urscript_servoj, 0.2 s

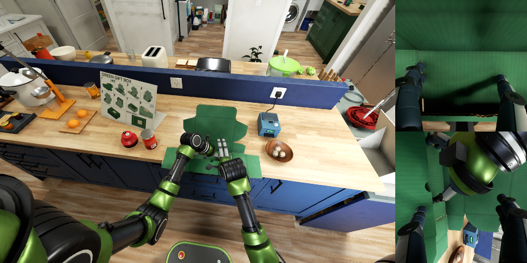R joints -25 -4 119 -5 -92 13, 548 -42 1024, 88 18 -44, 44 8 90, 126, tips 0 -75 146, 12 74 147, -12 74 147. L joints -15 13 92 35 -81 98, 585 30 928, 30 1 -95, -6 -100 -3, 126, tips 0 75 145, 12 -74 147, -12 -74 146. Torso joints 709. Base. Head 8 50. Camera 105 11 1711, 64 9 -77, 14 -99 0
servoj([-0.4429, -0.0724, 2.0830, -0.0910, -1.6076, 0.2232]) # right
rq_move(0) # right
set_thumb([0.000, -0.075, 0.146]) # right
set_index([0.012, 0.074, 0.147]) # right
set_middle([-0.012, 0.074, 0.147]) # right
servoj([-0.2694, 0.2207, 1.6032, 0.6024, -1.4161, 1.7027]) # left
rq_move(0) # left
set_thumb([0.000, 0.075, 0.145]) # left
set_index([0.012, -0.074, 0.147]) # left
set_middle([-0.012, -0.074, 0.146]) # left
set_torso([0.709])
set_base([0.000, 0.000, 0.0000])
set_head([0.1396, 0.8727])

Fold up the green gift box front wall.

servoj([-0.4872, -0.2266, 2.1823, -0.1452, -1.3998, 0.2499]) # right
set_thumb([0.000, -0.078, 0.144]) # right
servoj([-0.2783, 0.2192, 1.5901, 0.5813, -1.4173, 1.6963]) # left
rq_move(18) # left
set_thumb([0.000, 0.069, 0.148]) # left
set_middle([-0.012, -0.070, 0.148]) # left
set_torso([0.708])
set_base([0.000, 0.000, 0.0001])
